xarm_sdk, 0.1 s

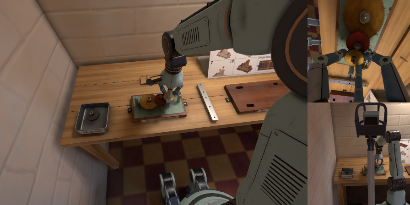R 412 81 81, 0 0 -100, 96 -29 0, 39, tips 0 -41 147, 18 10 146, -18 10 146. Base. Camera 51 200 575, 55 -8 -83, -14 -99 0
arm.set_servo_cartesian([412.2, 81.2, 81.5, 179.8, -0.3, 73.3])
arm.set_gripper_position(232)
arm.move_thumb(0.0, -40.9, 146.5)
arm.move_index(18.0, 9.5, 146.0)
arm.move_middle(-18.2, 10.2, 146.3)
base.move(0.0, 0.0, 0.0)

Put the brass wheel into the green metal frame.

arm.set_servo_cartesian([412.1, 81.2, 81.1, 179.8, -0.3, 73.4])
arm.set_gripper_position(279)
arm.move_thumb(0.0, -45.9, 146.5)
arm.move_index(22.0, 11.5, 146.0)
arm.move_middle(-23.2, 12.2, 146.3)
base.move(0.1, 0.2, 0.0)
